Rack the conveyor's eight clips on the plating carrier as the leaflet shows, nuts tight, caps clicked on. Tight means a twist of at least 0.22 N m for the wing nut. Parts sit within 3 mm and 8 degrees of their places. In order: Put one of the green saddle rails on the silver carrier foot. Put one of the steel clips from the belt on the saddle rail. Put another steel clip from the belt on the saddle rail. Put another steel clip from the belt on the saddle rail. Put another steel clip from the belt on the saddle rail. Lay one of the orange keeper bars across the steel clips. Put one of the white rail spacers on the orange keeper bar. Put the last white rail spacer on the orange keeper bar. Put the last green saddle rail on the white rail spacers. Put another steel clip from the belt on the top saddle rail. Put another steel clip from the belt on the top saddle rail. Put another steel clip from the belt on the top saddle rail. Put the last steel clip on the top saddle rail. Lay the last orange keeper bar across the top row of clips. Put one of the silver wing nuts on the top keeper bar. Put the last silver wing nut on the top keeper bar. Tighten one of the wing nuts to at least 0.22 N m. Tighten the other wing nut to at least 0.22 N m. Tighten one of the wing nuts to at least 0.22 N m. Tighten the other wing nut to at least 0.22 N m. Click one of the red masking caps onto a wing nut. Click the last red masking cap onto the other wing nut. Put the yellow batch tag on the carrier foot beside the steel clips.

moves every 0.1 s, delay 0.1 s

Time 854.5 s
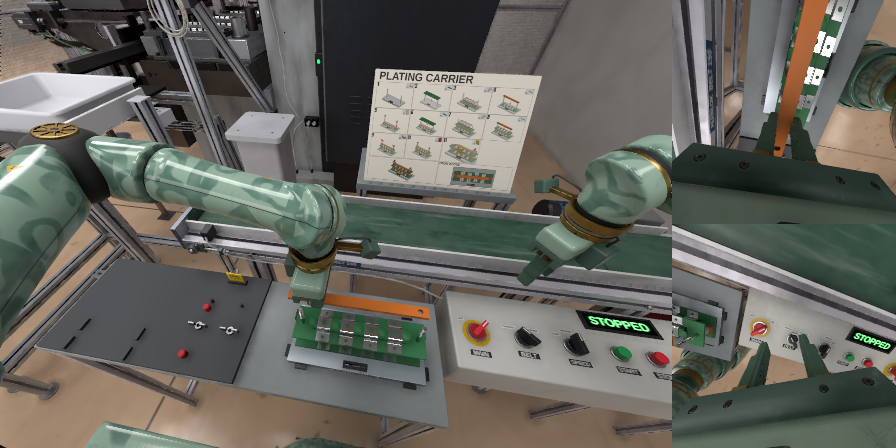C546 R590593307500600500592500539041e630530248 L492605304500600501484501401019e421537312 E509546

L504503486
L504503488
L502504493
L501506498
L500508500
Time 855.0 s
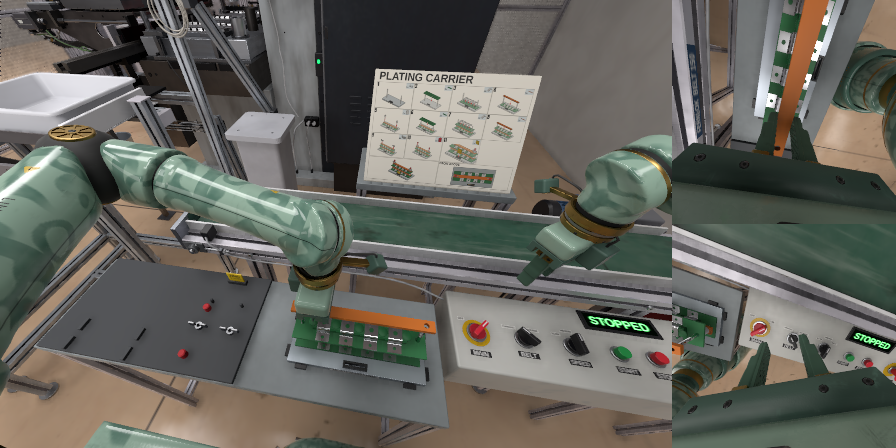C546 R590593307500600500592500539041e630530248 L494607299500600501484501401019e424538313 E509546

L500507500
hold
L500501499
hold
hold
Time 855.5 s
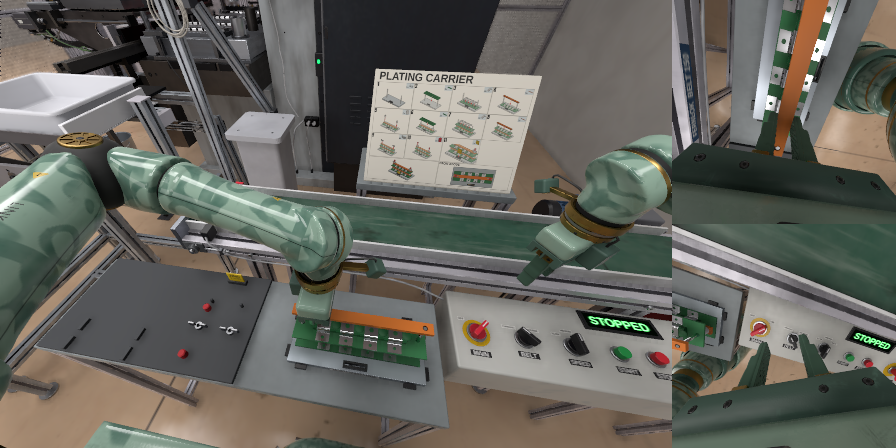C546 R590593307500600500592500539041e630530248 L494610299500600501484501401019e424540312 E509546

hold
L499506500
L499514500
L500516499
L500513499
L500511499
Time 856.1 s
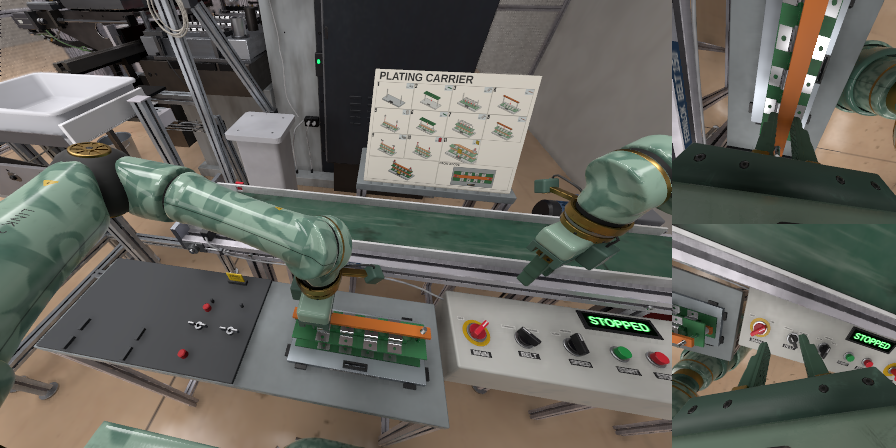C546 R590593307500600500592500539041e630530248 L494615298500600500484500401019e424544312 E509546

L500509500
hold
hold
L500500499
hold
hold
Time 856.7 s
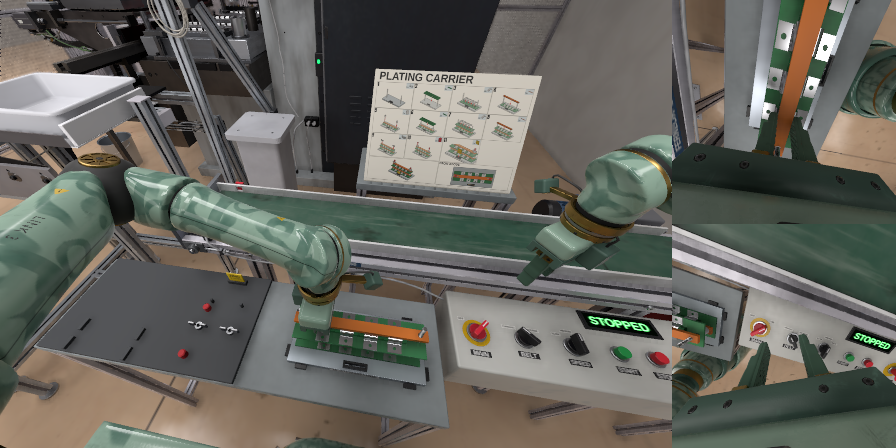C546 R590593307500600500592500539041e630530248 L494618299500600501484501401019e424547312 E509546

L500500500500500500514
hold
hold
hold
L499493499500500500523
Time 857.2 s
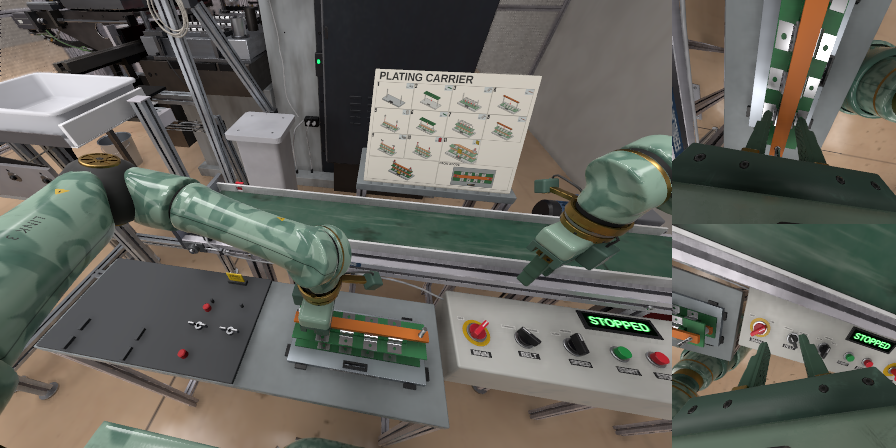C546 R590593307500600500592500539041e630530248 L494619299500600501484501401033e424547312 E509546

L499482499
L495472500500496500500
L489467500500491500500
L483471500500486500500
L478482501500481500500
